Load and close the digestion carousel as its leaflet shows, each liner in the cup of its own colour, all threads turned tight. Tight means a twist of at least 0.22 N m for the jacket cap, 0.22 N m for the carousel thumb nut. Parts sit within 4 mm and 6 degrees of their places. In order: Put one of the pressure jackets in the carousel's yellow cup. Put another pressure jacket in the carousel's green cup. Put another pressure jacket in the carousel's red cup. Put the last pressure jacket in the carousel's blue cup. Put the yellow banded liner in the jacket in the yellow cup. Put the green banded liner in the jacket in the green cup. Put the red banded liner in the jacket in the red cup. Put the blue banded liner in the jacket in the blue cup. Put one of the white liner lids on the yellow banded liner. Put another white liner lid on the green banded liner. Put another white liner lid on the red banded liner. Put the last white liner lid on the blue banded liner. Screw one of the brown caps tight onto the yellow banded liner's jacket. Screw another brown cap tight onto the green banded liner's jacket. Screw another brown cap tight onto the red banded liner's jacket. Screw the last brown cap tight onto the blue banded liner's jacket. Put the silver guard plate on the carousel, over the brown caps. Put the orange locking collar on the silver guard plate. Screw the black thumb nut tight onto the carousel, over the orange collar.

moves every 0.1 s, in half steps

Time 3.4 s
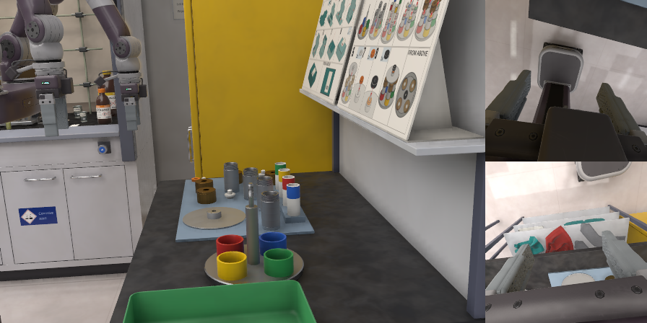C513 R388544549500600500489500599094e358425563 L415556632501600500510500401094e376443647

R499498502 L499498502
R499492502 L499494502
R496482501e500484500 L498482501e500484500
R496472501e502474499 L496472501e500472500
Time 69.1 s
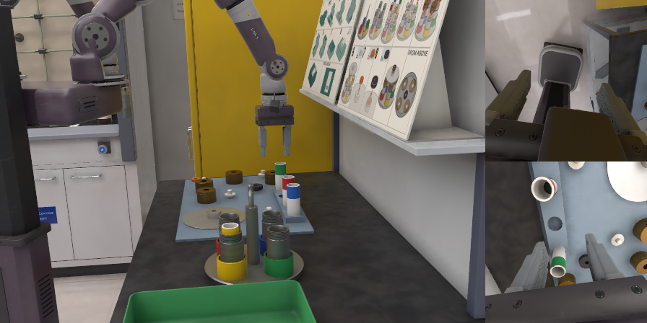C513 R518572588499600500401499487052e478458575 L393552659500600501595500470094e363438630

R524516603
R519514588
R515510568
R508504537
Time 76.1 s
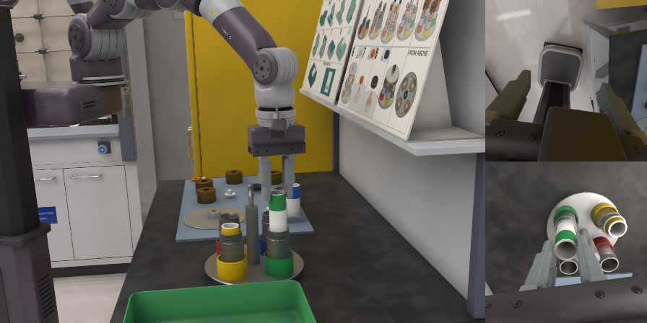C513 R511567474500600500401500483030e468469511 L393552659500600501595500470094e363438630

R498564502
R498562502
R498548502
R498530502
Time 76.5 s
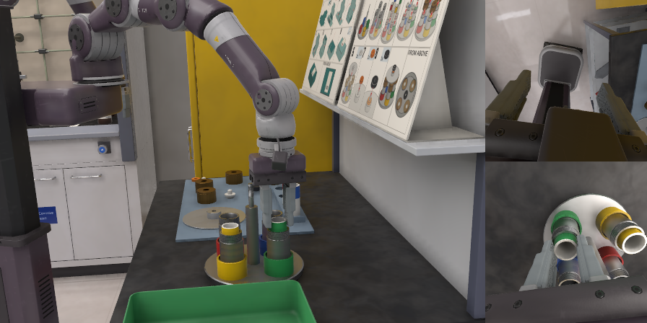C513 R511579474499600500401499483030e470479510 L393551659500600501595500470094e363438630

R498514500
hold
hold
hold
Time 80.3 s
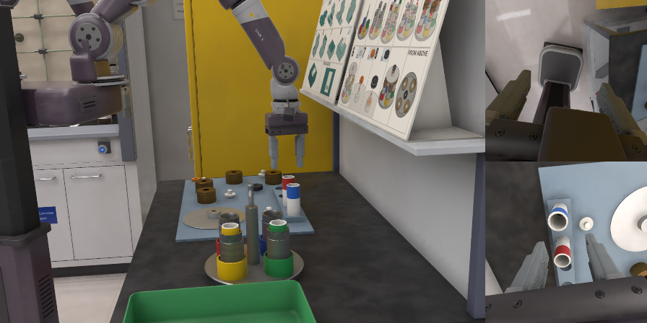C513 R523573557500600499401500484052e481460558 L393552659500600501595500470094e363438630

R509514572
R505508544
R501502516
hold
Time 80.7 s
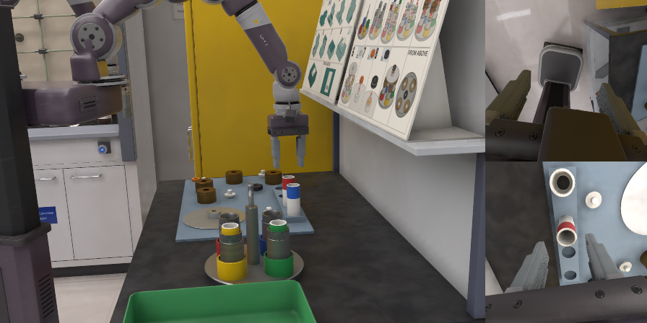C513 R525575568500600500401500483052e482463565 L393552660500600500595500470094e363438630

R496498499500500500500
hold
hold
R498502498
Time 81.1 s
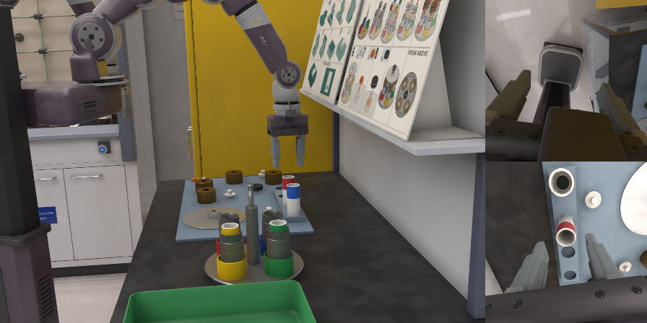C513 R525575568500600500401500483052e482463565 L393552659500600501595500470094e363438630

R498518498
R498534498
R498538498
R498536498
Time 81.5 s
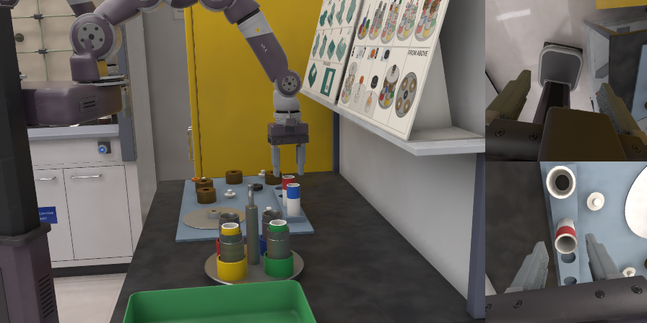C513 R525581568499600500401499483052e484468565 L393552659500600501595500470094e363438630

R498520498
hold
hold
R498498498500500500460
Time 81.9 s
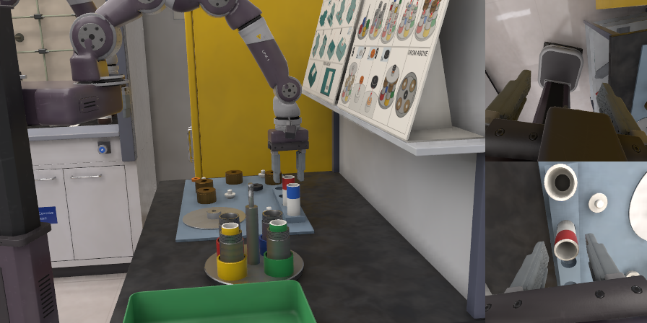C513 R525584568500600500401500483052e484471565 L393552659500600500595500470094e363438630

R498498498500500500460
R498498498500500500460
R498498498500500498490
R498498498500500498490
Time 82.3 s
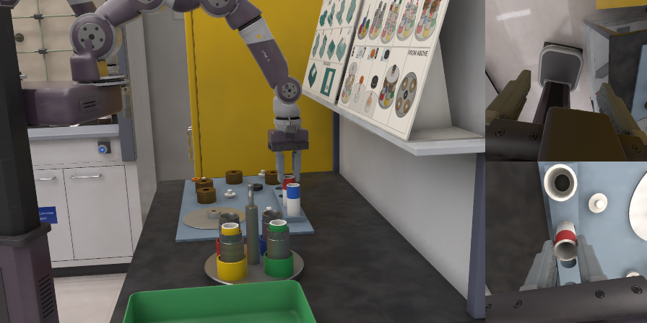C513 R525584567500600500401500483030e484471565 L393552659500600500595500470094e363438630

R498498498502500500490
hold
R498498500500500500500
hold
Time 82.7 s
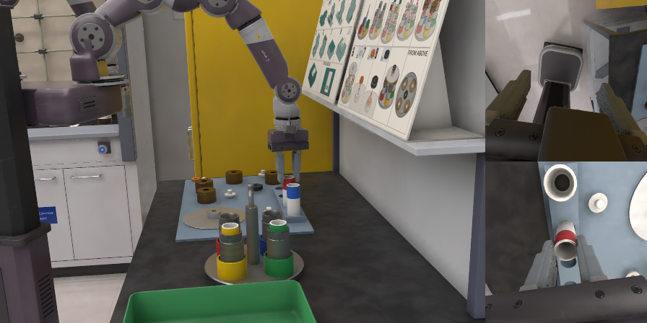C513 R525584568500600500401500483030e484471565 L393552659500600501595500470094e363438630

hold
R498498498
hold
hold
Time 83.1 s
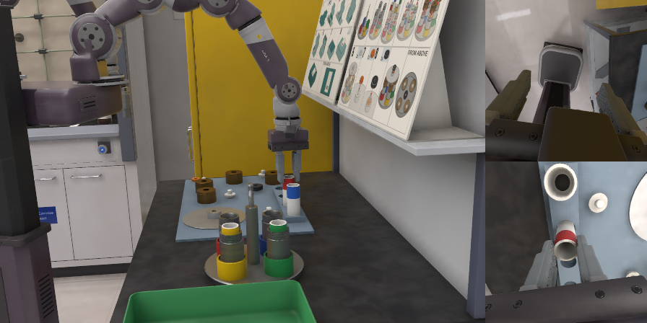C513 R525584568500600500401500483030e484471565 L393552659500600500595500470094e363438630

hold
R498468498
R496438493
R487414478
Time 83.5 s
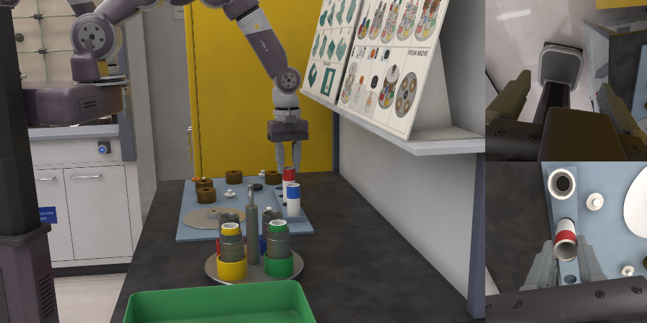C513 R525576567500600500401500483030e483465564 L393552660500600500595500470094e363438630

R478404462
R470406445
R465422430
R457454415
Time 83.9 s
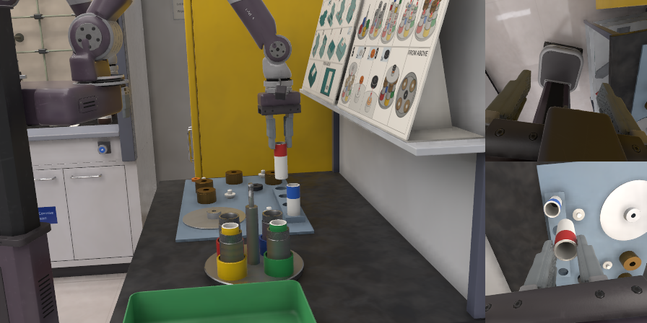C513 R518558554501600500401501483030e474449558 L393552659500600500595500470094e363438630

R451480404
R448494399
R447496397
R445496397
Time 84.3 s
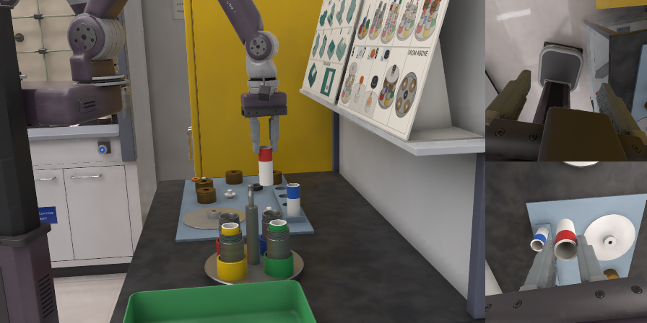C513 R508557532500600501401500483030e468445545 L393552659500600500595500470094e363438630

R446494399
R446494399
R445496397
R447498397
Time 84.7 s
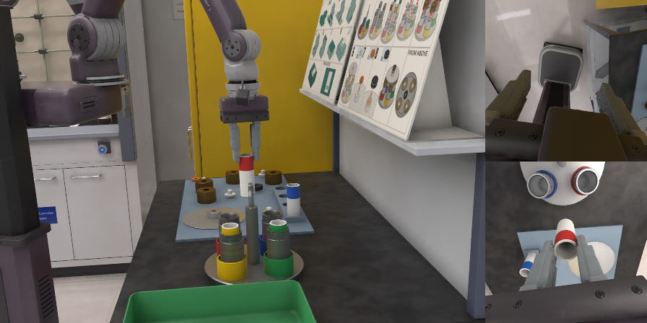C513 R496557511500600501401500483030e462443533 L393552659500600500595500470094e363438630

R448498401
R456500417
R466500438
R480500465
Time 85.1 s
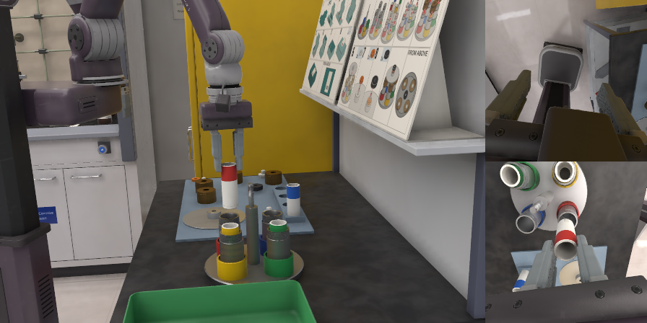C513 R488557495500600500401500483030e457445523 L393551659500600501595500470094e363438630

hold
R498498498
hold
R498500500
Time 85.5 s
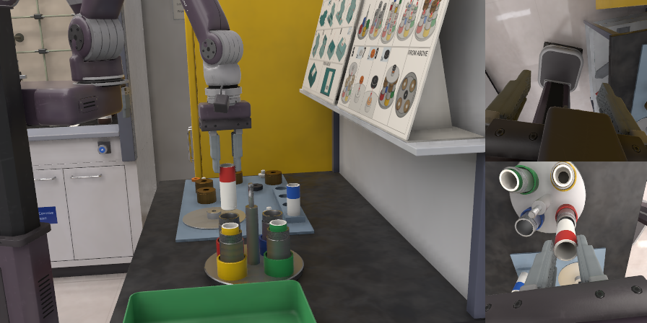C513 R488557494500600500401500483030e456445522 L393552659500600501595500470094e363438630

R497512503
R497522503
R497526503
R498526500
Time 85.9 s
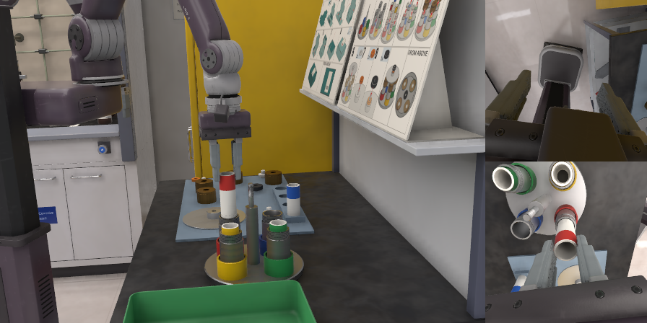C513 R488562494500600500401500483030e458448521 L393551659500600501595500470094e363438630

R498540500
R498554500
R498564500
R498562502
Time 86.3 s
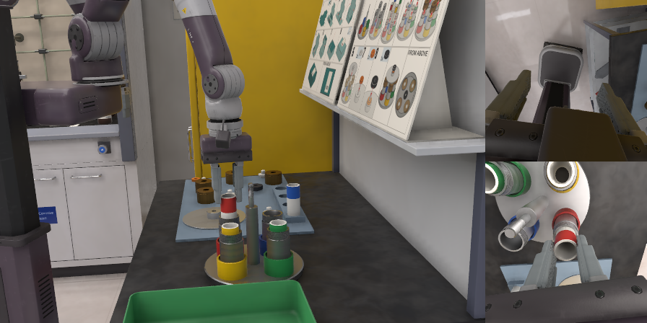C513 R488575494499600500401499483030e461456518 L393552659500600501595500470094e363438630

R498548502500500498500
R498530500
R498512500
R498502500
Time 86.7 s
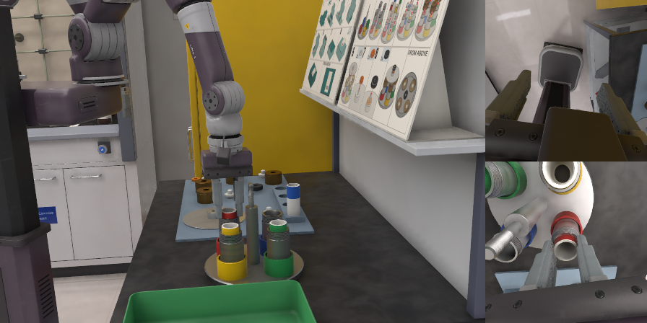C513 R488581494500600500401500483030e463462516 L393551659500600501595500470094e363438630

hold
hold
R498500500500500500514
hold
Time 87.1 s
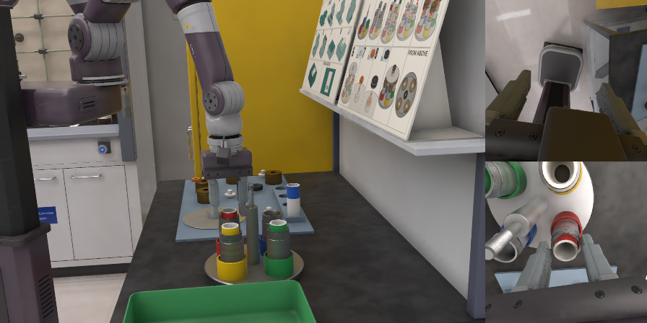C513 R488581495500600500401500483044e463462516 L393552659500600501595500470094e363438630

hold
hold
R498492502500500500508
R503474505
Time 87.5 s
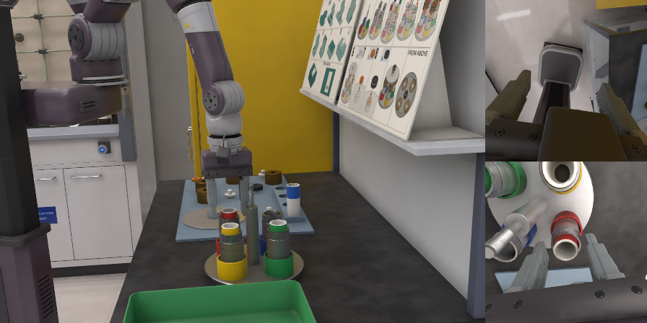C513 R488580495500600500401500483052e463462516 L393552659500600501595500470094e363438630

R512456516
R528462545
R548480572
R557494586
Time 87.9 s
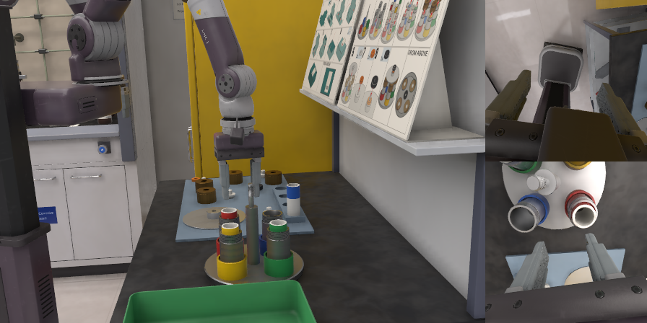C513 R496574506500600499401500483052e466457523 L393551659500600501595500470094e363438630

R560498589
R560500587
R560502587
R560502587
